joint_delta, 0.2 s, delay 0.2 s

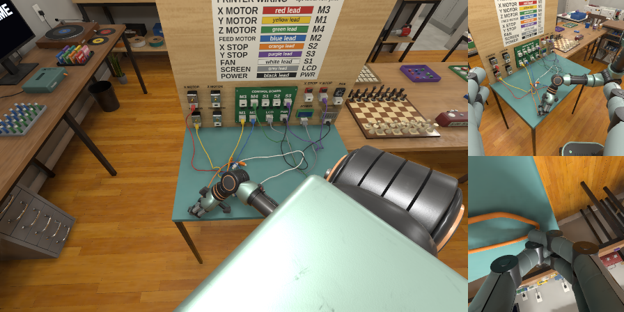R joints -12 10 102 46 -66 -126, 441 -155 22, 38 56 -74, -56 77 30, 0, tips 0 8 140, 12 -10 141, -12 -7 143. L joints -15 146 117 45 66 147, 430 128 554, 0 -96 -29, -100 0 0, 126, tips 0 75 145, 12 -74 147, -12 -74 147. Torso joints 791. Base. Camera 108 -51 746, 45 -42 -78, -68 -73 0

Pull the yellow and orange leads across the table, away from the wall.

R511482491485495497500t500515489i500488492m500484490 L499500499500501500500 B500500500
